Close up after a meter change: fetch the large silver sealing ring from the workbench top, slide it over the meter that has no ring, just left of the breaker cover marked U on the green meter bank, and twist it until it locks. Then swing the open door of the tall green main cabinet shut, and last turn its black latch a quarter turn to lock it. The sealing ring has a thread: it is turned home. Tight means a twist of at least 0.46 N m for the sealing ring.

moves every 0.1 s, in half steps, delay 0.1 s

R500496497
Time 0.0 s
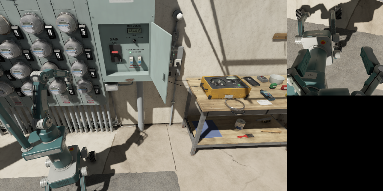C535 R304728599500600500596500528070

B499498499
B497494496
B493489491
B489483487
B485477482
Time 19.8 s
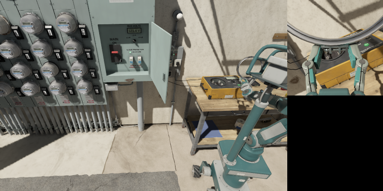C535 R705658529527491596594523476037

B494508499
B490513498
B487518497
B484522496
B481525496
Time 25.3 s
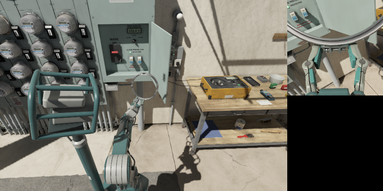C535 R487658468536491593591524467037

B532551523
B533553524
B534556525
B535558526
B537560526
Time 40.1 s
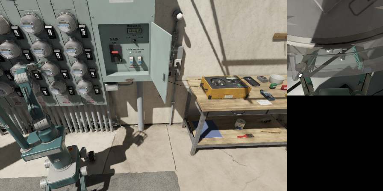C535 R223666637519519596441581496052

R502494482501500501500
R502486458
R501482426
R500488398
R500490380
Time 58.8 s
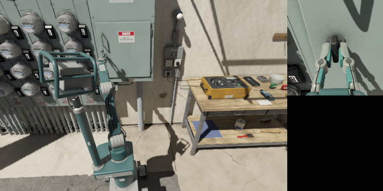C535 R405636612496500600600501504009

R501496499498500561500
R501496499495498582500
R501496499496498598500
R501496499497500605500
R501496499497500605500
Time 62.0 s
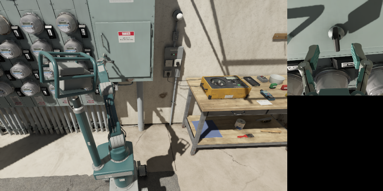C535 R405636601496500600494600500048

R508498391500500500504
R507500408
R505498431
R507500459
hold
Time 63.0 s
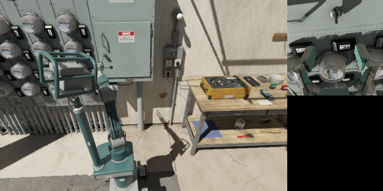C535 R406636577496500600494600500056

hold
hold
hold
hold
hold
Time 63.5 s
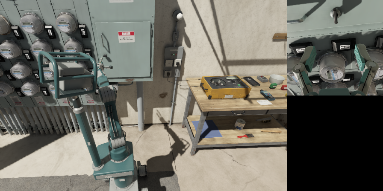C535 R406636577496500600494600500056

done
